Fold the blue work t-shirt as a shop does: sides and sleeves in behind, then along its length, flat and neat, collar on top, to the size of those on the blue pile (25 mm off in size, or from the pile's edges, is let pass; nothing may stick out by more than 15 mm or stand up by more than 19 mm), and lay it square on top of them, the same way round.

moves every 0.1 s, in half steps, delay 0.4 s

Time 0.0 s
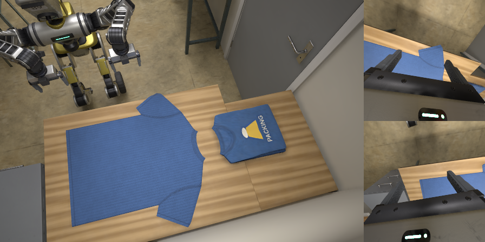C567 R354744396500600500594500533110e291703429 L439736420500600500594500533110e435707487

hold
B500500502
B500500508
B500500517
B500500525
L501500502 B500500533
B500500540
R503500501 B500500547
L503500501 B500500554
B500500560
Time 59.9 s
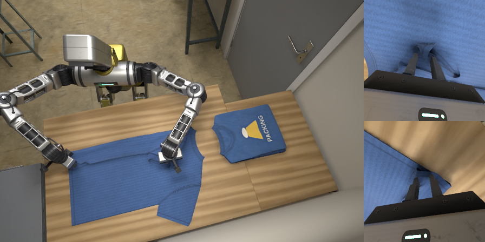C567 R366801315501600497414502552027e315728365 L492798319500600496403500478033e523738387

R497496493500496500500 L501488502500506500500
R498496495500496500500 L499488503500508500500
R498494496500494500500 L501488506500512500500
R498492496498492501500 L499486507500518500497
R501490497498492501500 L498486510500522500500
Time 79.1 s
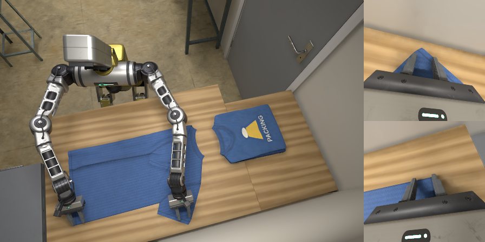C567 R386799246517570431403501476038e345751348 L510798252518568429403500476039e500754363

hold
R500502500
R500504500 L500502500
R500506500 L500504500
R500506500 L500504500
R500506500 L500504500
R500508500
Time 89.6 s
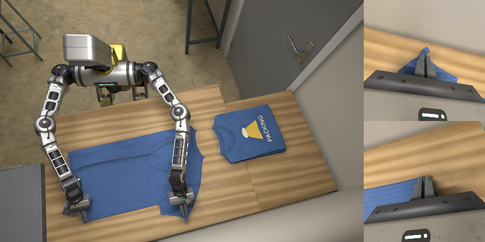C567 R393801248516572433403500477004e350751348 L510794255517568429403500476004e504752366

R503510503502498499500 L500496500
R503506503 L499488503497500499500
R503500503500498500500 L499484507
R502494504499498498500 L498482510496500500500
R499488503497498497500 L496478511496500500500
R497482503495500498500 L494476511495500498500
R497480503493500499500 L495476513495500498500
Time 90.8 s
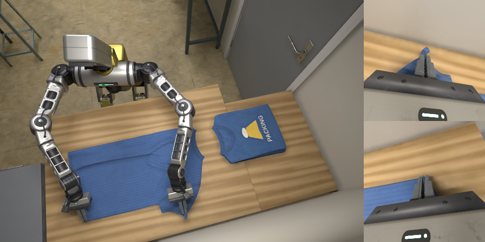C567 R393797250518569430403500476004e346748348 L509787258519564425403500476004e510747370

R492476517487500495500 L491468534488500499500
R493478518485498496500 L490468537488500497500
R491480519486500497500 L490472537488500497500
R491482519486500497500 L490478537488500497500
R491484519485500496500 L490482537488500497500
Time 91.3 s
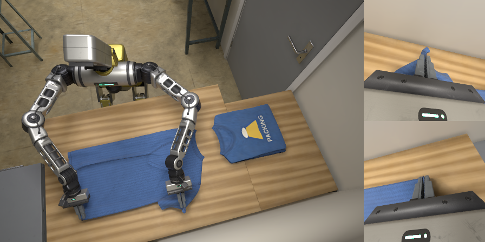C567 R392790252519560423403500476004e337741351 L507778266520556420403500476004e519743380

R494488520487500495500e470500511 L491486534490500498500e522502530
R494490520488500497500 L490488533490500498500e516498526
R494490520488500497500 L492490532488500499500
R493492518489500496500 L492494532490500498500
R495492518490500498500 L493494529490500498500
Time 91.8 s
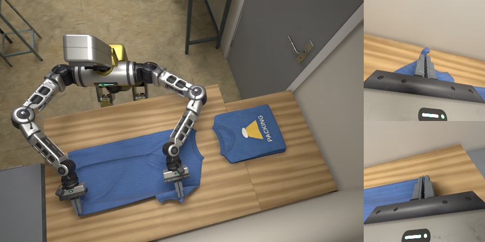C567 R390785258522548415403500476004e328739354 L504772276521545413403500476004e526744389

R495494518490500498500 L493496525490500498500
R495496518490500498500 L493498525492500497500
R494498516492500497500 L494500522493500499500
R495498513493500499500 L495498518493500499500
L498500510
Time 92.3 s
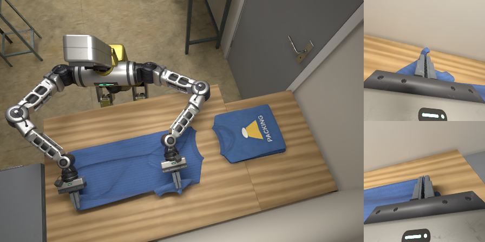C567 R388783262523539411403500476004e323741356 L502769284522537410403500476004e529745394

R501500502 L499500503
L500500500
hold
R500500500
hold
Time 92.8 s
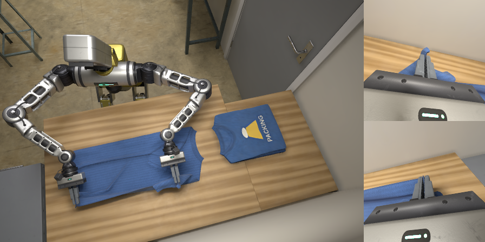C567 R387782266523533408403500476004e318744357 L501769289523531408403500476004e531748398

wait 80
R500500500499492498500e492494506 L499502503
R500502500501486497500e486496508 L500502504
R498502501502482499500 L500502504502500499500
R498502501502480499500 L500504504
R501502502499476498500e478518510 L499504507
R501502502499474498500e476524510 L498504510
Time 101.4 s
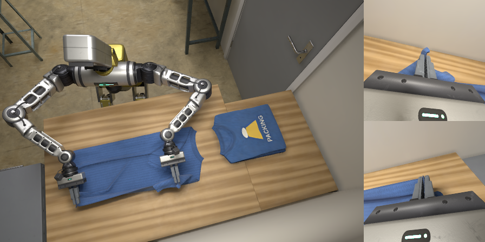C567 R387782266525532409404501473004e318744358 L501769289523531408403500476004e531747398

R501504502500474500500 L498504510503500501500
R500502500500472500500e488504507 L498504510
R501504502499472498500 L498504510
R499504503499472498500 L498506510502502499500
R500504504497472499500 L498506510503502501500
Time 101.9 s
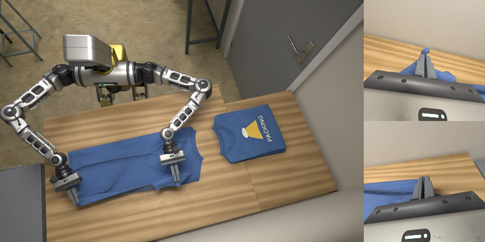C567 R387783267543533416411502455004e312747360 L501770291523532408403500476004e532748399

R500502504496472500500 L499506512503500501500
R500506504496472500500 L497504512
R501504506495474502500 L497506512503500501500
R499506507496474502500 L497506512
R499506507496474502500e521492489 L499506512
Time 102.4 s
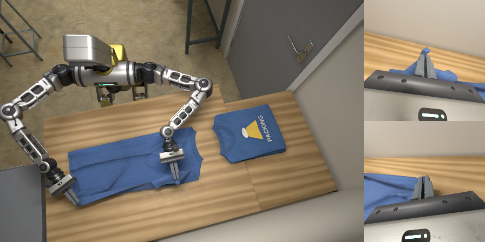C567 R387784267566531431427502431004e312744361 L500772294522534408403500477004e533748401

R500508509499474503500 L499508512502500499500
R500504509499474503500 L499508512504500500500
R498506510501476502500 L496506511
R499506512501476502500 L496506511
R499506512502478504500 L497508512503500501500
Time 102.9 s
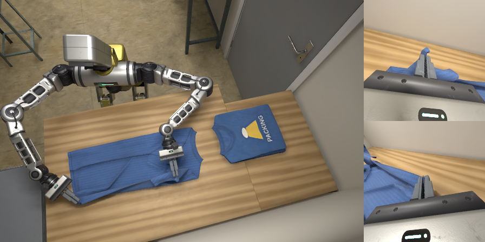C567 R387786269580530448446498416004e317742358 L499773297522535409403500477004e533749403

R498506510503480503500 L498506510
R497504508503480501500 L500504509
R500504509503482501500 L500506509503500501500
R500506509503484501500 L499506507
R499504507501488502500 L498502505
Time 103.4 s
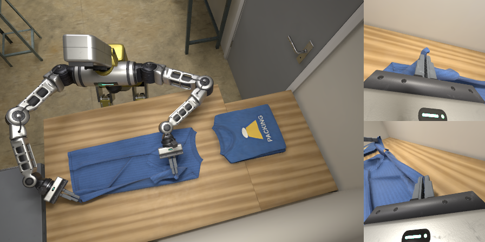C567 R387787272588532466465498406004e321744356 L498775300521538410403500477004e534750404

R499502503501492502500 L499502503
hold
hold
hold
hold
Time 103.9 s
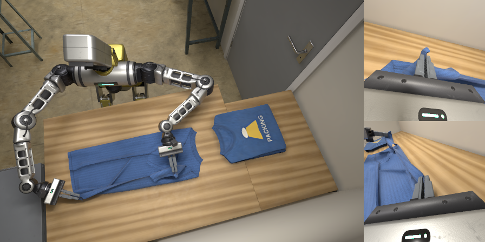C567 R386788274592534481480499402004e327748352 L498776302521539410403500477004e534750405

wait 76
R499504503 L498504505
R499506503501498502500 L498506510502500499500
R496506502502498504500 L497508512
R496506502500498504500 L497508512503498501500
R497508503500498504500 L497512514
R497508503502498504500 L496512515503500501500
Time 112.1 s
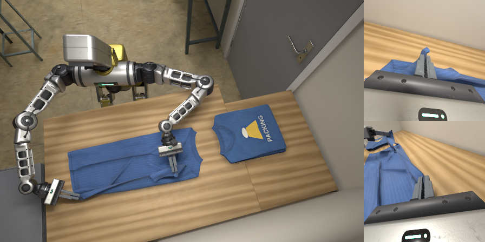C567 R386788274592534482481500402004e327748352 L498777303521539410403500477004e534750406

R498508505502498505500 L496514517
R498510505501498506500 L497514519502500499500
R497510503501498506500 L495514519504500500500
R495510504501498506500 L495514519
R496508506500498504500 L495514519503500501500
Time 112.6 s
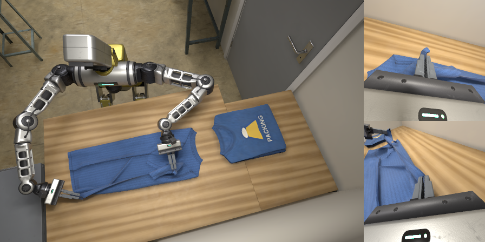C567 R385790275591537484482500402004e328749352 L497779306522541411403500476004e535751407

R496508506500498504500 L495516519503500501500
R495508504502498505500 L494516520504500500500
R497508503502498505500 L495514518504500500500
R498506505500498504500 L496512517
R498506505 L497512514503500501500
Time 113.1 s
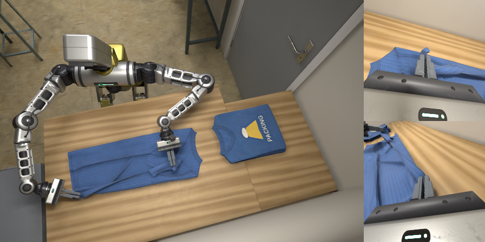C567 R385793276589542485484500401004e328747352 L496784312521544413403500476004e536753410

R495506504501500502500 L497510512
R497506503502498504500 L498510510503500501500
L499506507
hold
hold
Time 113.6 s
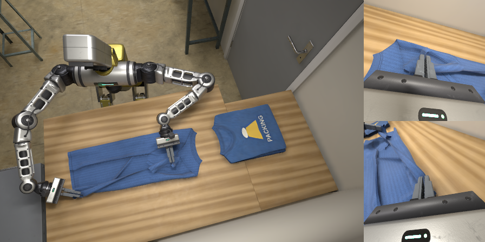C567 R384795277588545487485500401004e328747352 L494787317521546414403500476004e536754412

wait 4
R500500500500500500509
R499500498500502500510
R499498498500500500504
R501498497500500500497
R501498497
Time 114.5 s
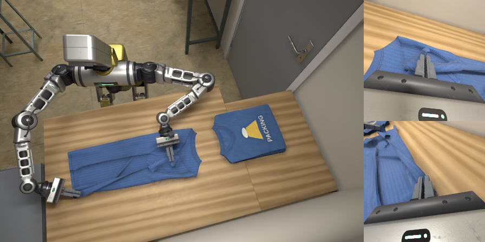C567 R384795278587547488486500401004e328747352 L494788318521547414403500476004e537754412

R499498498500500500506
hold
R502498499498500501505
hold
R499496498499500498505
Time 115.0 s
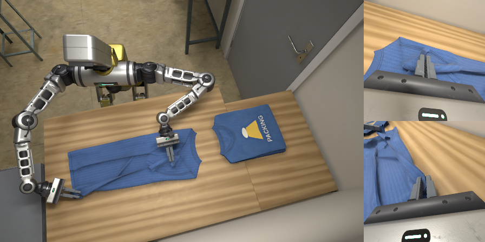C567 R384795277587547487485500401011e328747352 L494788318521547414403500476004e537754412

hold
R499498498500502500504
R499496498500502500500
R498496501499500498503
R498498501501500497500
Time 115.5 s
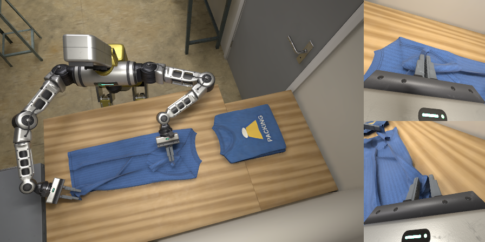C567 R384794277587547487485499401024e328747352 L494788318521547414403500476004e537754412

R500496500501502497500
R499494498
R497492499497504499503
R497490499499506498500
R496486500498508496500
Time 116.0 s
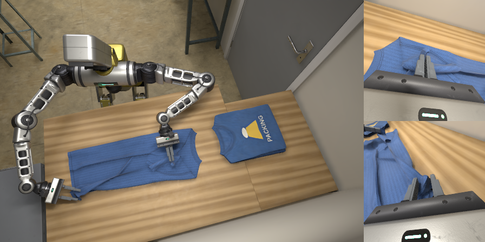C567 R383794277588545486484500401031e328746353 L494788318521547414403500476004e537754412

R493486499498508496500
R493482499498510495500
R495482498499512494500
R495484498499512492500
R492484497499514492500
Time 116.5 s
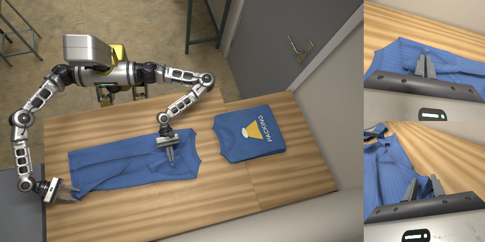C567 R383791276588543481479499402034e324743355 L494788318521547414403500476004e537754412

R493484499499516494500
R495482498498522496500
R494484496497528497500
R493484494497532499500
R493484494497534499500
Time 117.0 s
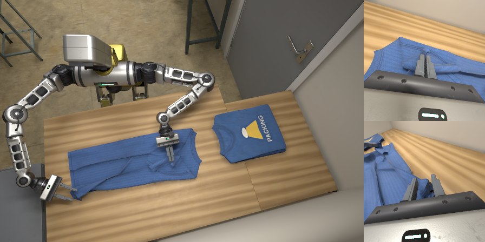C567 R381787276588538471469500405034e319741358 L494788318521547414403500477004e537754412

R496484495498536501500
R498488495501536502500
R499490494505530502500
R498494495511526504500
R500496496514526507500
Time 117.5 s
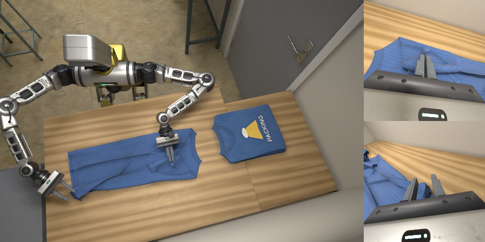C567 R379782275578535448445499417034e310736365 L494788318521547414403500477004e537754412

R501496497515526509500
R501496497512524508500
R500494496509520507500e533466501
R498498496509518507500e517484499 Le499492498
R500500500513520510500e512494497
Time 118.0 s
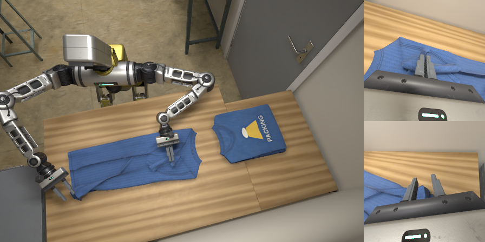C567 R379780273557543430422501438034e313726368 L494788318521547414403500476004e537754412

R501500502516522511500e515494494
R502500499515520509500e516496493
R503498497514518507500e515502489
R501502497513516505500e510510489
R501500497513512505500e508512488
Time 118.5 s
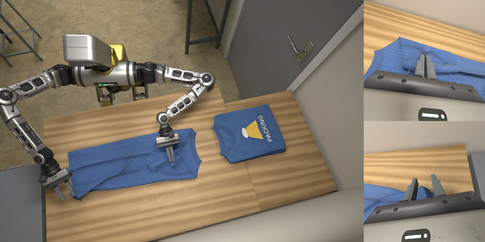C567 R379779273541553425412501452034e318721367 L494788318521547414403500476004e537754412

R500500496515512504500e509514485
R500502496518512505500e511516484
R501504497518510505500e512520484
R501502497518508505500
R501504497520506506500
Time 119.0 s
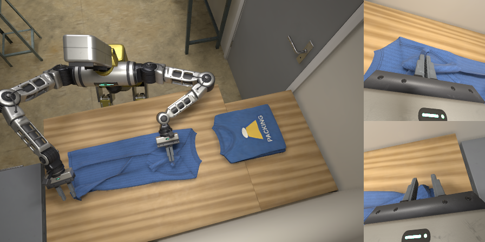C567 R379779272524566429405500468034e322723364 L494788318521547414403500476004e537753412

R501504497520504506500
R499504498514502503500
hold
hold
hold
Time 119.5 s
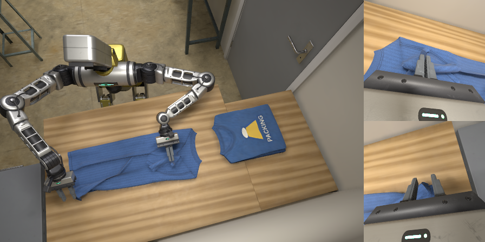C567 R380780271515579441403500476034e328727359 L494788318521547414403500476004e537754412

L497502503502500499500
L495506509504500500500
L494508511505500502500
L492508512505498502500
L489508516507498501500
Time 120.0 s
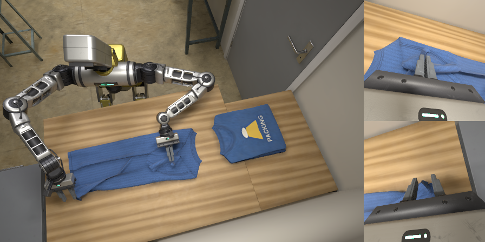C567 R379780271514582444403500476034e328727359 L494788318521548415403500476004e536754412

L489510516507500501500
L489510516507500501500
L488510516510500502500
L488508516510500502500
L489508516510500502500
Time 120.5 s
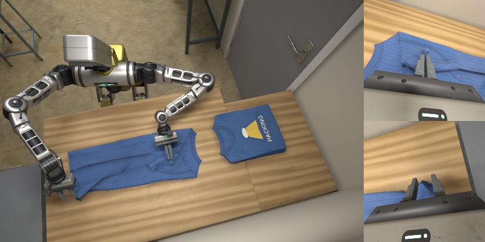C567 R379780271514582444403500476034e328727359 L491791322521553417403500476004e536754412

L491508515510500502500
L490508513507500501500
L491506510505500502500
L493506509505500502500
hold
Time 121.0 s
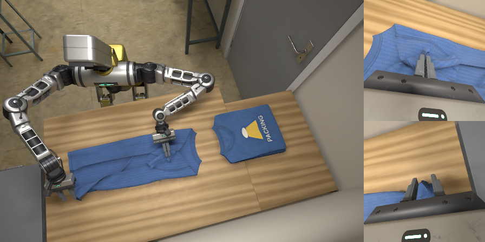C567 R379780271514582444403500476034e328727359 L489793326520559422403501476004e536753411

hold
L500500500
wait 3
R502500499 L500500500503500501500
R505500502503500501500 L498504501504500500500
R510500502 L498506501505500502500
R514500503503500501500 L499508503508500503500
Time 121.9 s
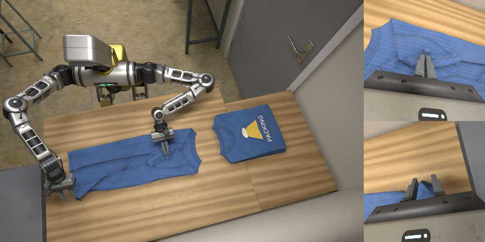C567 R379780271514582444403500476034e328727359 L487794328519563424403500476004e536753410

R514500503505500502496 L499508503508500503500
R515500504505500502500 L499508503507502501500
R517500504505500502500 L499506503507502501500
R518500505505500502500 L499502503505500502503
R519502505504500500495 L500500500503500501511
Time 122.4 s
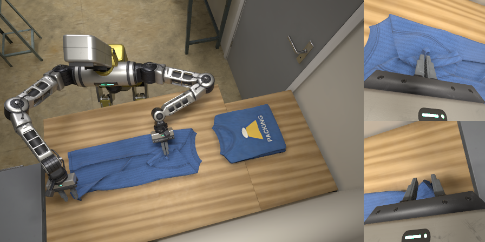C567 R382780272513583446403500476030e331727358 L487796329518567428403500476004e536752409

R520502506506500499500
R520502506507500501496 L500500500502500499516
R523502507505500502500
R524502509505500502496 L500500500503500501513
R524502509505500502500
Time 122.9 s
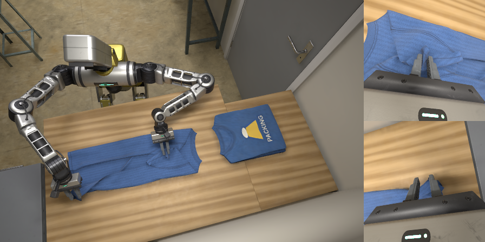C567 R386780273512586450403500476025e335727357 L487797329517570431403500477015e536752409

R524504509507500501496
R526506508507500501500 L500500500503500501500
R526506510508500503497 L499498498507500501500
R529506511510500502500 L501490497511502500500
R529506511510500502500 L501482497513504499503
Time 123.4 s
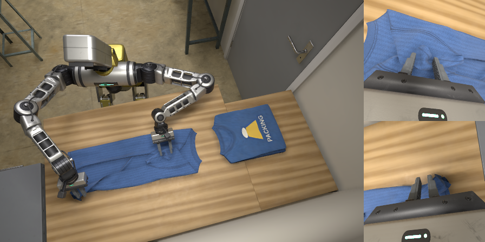C567 R393781275511589455403500476013e340727355 L486797329516572432403500477043e536752409

R529508511510500502500 L500476496517506499500e496476491
R529510511510500502497 L501474493519508498500
R527510512510500502500 L501474493521510498500
R527510512510500502500 L502476495521510498500
R522510510507500501500 L501478493521512498500
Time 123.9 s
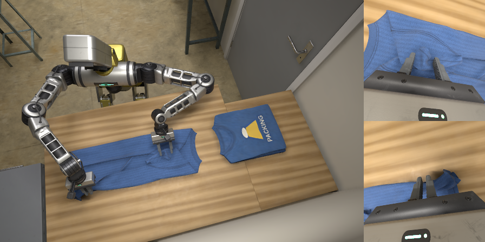C567 R401783279508593464403500476010e350729353 L487793328515578440402502479046e535748407

R519510509505500502500 L500484491518514496496
R514510507505500502500 L502488490517518495500
R515510509504500500500 L504488489517522495496
R514510507504500500500 L503488488518524492500
R514510507505500502500 L504488485518526492496
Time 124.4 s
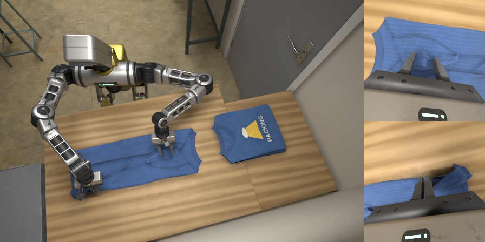C567 R407785281507595470403500476004e356731352 L487787326511588453401507490044e533744403

R511510506505500502500 L506492484516530493500
R511510506504500500500 L506494484516532493495
R509510507 L504494485516532493500
R507510506503500501500 L504494485515532494496
R503510503 L505496487513532494500e486488482
